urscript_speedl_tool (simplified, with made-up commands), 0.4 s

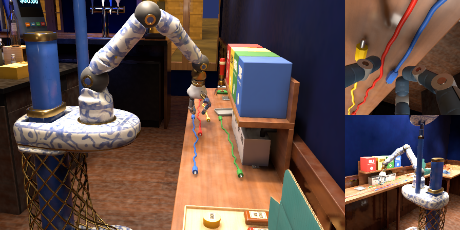R 111 439 1508, -4 94 33, -99 -8 10, 21, tips 0 -39 146, 8 4 147, -8 4 147. Base. Camera 503, 0 29 96, 100 -1 0

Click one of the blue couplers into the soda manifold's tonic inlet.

speedl(in_tool([-0.049, 0.014, 0.025, -0.04, -0.16, -0.05]), a=5)
rq_move(218)
set_thumb([0.000, 0.000, 0.000])
set_index([0.000, 0.000, 0.000])
set_middle([0.000, 0.000, 0.000])
set_base([0.000, 0.000, 0.000])
